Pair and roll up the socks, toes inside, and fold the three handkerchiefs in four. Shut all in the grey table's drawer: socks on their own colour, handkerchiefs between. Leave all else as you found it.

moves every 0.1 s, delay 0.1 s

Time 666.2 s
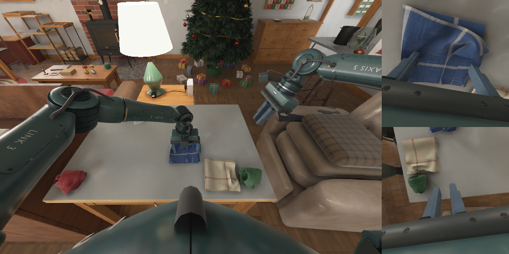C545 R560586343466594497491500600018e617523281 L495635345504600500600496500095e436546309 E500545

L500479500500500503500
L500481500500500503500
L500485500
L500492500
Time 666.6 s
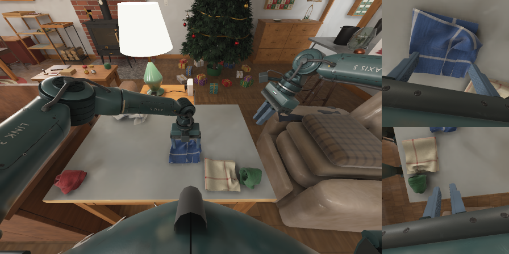C545 R560586343466594497491500600018e617523281 L495627345500600500600500500095e436541310 E500545

hold
L500500500
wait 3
L497500501500500500460
L495500502500500500460
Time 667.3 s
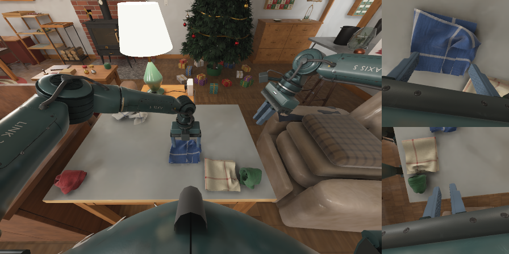C545 R560586343466594497491500600018e617523281 L495626345500600500600500500095e436541310 E500545

L493500503500500500460
L492500503500500500460
L491501504500500500460e497496500
L491502505500500499460e496498500
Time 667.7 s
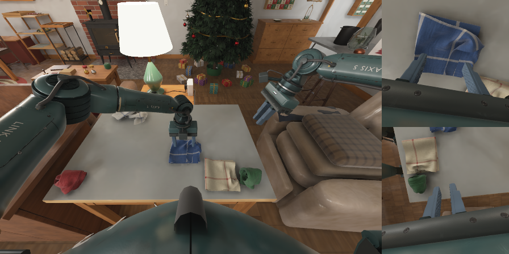C545 R560586343466594497491500600018e617523281 L492626346500600500600500500060e434540310 E500545

L490502505500500499460
L489504504500500498461
L492505503500500498500
L494507502
